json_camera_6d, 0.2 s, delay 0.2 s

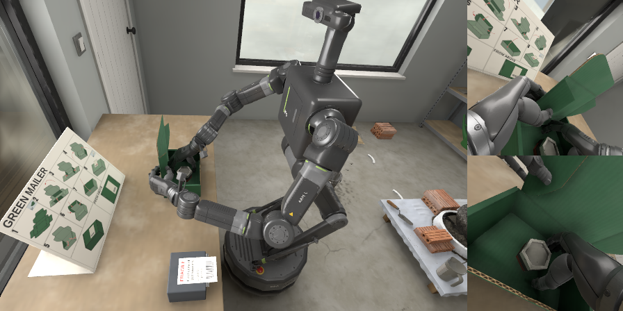R -229 69 1120, -9 75 65, -99 3 -17, 79, tips 15 1 125, 21 95 125, 4 94 125, -13 96 122, -27 96 106. L -277 52 956, -12 -52 85, 99 0 14, 12, tips 15 -32 124, 21 -59 125, 4 -60 124, -12 -66 121, -27 -58 110. Base. Camera 1624, 9 -75 -66
{"right": {"position": [-0.229, 0.069, 1.120], "rotation": [0.142, 0.660, -0.737, -0.986, 0.027, -0.167], "gripper": 0.079, "thumb": [0.015, 0.001, 0.125], "index": [0.021, 0.095, 0.125], "middle": [0.004, 0.094, 0.125], "ring": [-0.013, 0.096, 0.122], "little": [-0.027, 0.096, 0.106]}, "left": {"position": [-0.277, 0.052, 0.956], "rotation": [0.069, -0.853, -0.517, 0.991, -0.002, 0.135], "gripper": 0.012, "thumb": [0.015, -0.032, 0.124], "index": [0.021, -0.059, 0.125], "middle": [0.004, -0.060, 0.124], "ring": [-0.012, -0.066, 0.121], "little": [-0.027, -0.058, 0.110]}, "base": [0.000, 0.000, 0.000]}

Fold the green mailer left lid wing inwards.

{"right": {"position": [-0.227, 0.067, 1.119], "rotation": [0.142, 0.662, -0.736, -0.987, 0.041, -0.153], "gripper": 0.081, "thumb": [0.015, -0.001, 0.124], "index": [0.021, 0.095, 0.125], "middle": [0.004, 0.096, 0.126], "ring": [-0.013, 0.096, 0.122], "little": [-0.028, 0.097, 0.106]}, "left": {"position": [-0.271, 0.078, 0.926], "rotation": [0.059, -0.883, -0.465, 0.991, -0.004, 0.134], "gripper": 0.054, "thumb": [0.015, -0.006, 0.123], "index": [0.021, -0.084, 0.124], "middle": [0.004, -0.078, 0.125], "ring": [-0.012, -0.082, 0.122], "little": [-0.027, -0.079, 0.110]}, "base": [0.000, 0.000, 0.000]}
